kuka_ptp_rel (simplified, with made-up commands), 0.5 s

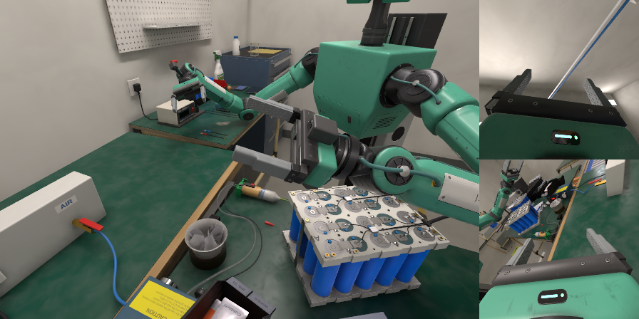R joints 44 28 -9 88 -82 87 -28, 668 -203 211, 16 93 -32, 90 -27 -33, 110. L joints 33 70 -21 109 45 0 48, 672 397 366, 86 -42 30, 50 83 -25, 110. Torso joints 510. Camera 796 690 505, -30 -80 -53, -94 35 0

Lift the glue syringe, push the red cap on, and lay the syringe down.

R: PTP_REL {A1 -0.14, A2 -0.02, A3 0.00, A4 -0.02, A5 -0.03, A6 -0.04, A7 -0.15}
L: PTP_REL {A1 16.60, A2 5.99, A3 -20.29, A4 -1.07, A5 -29.00, A6 21.61, A7 -29.72}
SET_torso({t1 1.5})
